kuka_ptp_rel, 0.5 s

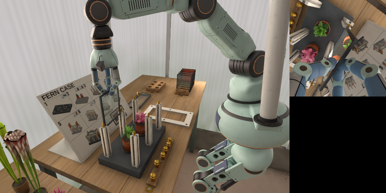R joints -46 39 54 -7 82 47, 436 433 277, -1 -2 -100, 100 -1 -1, 0, tips 0 -10 146, 5 4 145, -5 4 146. Torso joints 250. Base. Camera 99 879 504, 37 -83 -42, -92 -40 -2

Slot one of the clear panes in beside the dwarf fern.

PTP_REL {A1 1.58, A2 0.15, A3 9.18, A4 1.43, A5 -10.59, A6 -0.40}
GRIP(18.9)
